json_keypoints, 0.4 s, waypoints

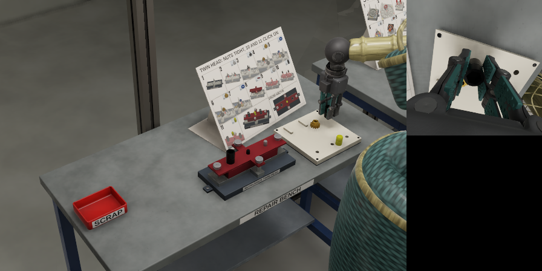R 595 -467 74, 0 0 -100, -99 11 0, 23. Base. Camera -318 967 1211, 59 -54 -60, -68 -73 0
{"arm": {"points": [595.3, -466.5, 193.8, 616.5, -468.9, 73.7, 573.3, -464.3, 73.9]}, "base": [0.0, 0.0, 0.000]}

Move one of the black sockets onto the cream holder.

{"arm": {"points": [594.4, -467.0, 163.7, 604.6, -468.6, 43.7, 584.4, -466.5, 43.7]}, "base": [-0.1, 0.0, 0.000]}
